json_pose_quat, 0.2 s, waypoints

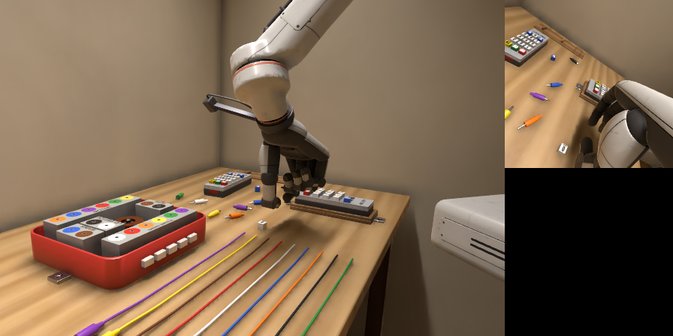R 414 336 46, 2 0 -100, 59 -81 1, 11, tips 24 43 155, 25 91 156, 9 61 105, -14 57 94, -30 55 84. Base. Camera -249 635 281, 92 -32 -21, -32 -95 3
{"arm": {"position": [0.414, 0.336, 0.046], "rotation": [0.002, 0.951, 0.309, 0.011], "gripper": 0.011, "thumb": [0.024, 0.043, 0.155], "index": [0.025, 0.091, 0.156], "middle": [0.009, 0.061, 0.105], "ring": [-0.014, 0.057, 0.094], "little": [-0.030, 0.055, 0.084]}, "base": [0.000, 0.000, 0.000]}

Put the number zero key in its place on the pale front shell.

{"arm": {"position": [0.410, 0.371, 0.028], "rotation": [-0.002, 0.951, 0.309, 0.003], "gripper": 0.012, "thumb": [0.025, 0.043, 0.155], "index": [0.024, 0.090, 0.156], "middle": [0.009, 0.061, 0.106], "little": [-0.030, 0.055, 0.085]}}
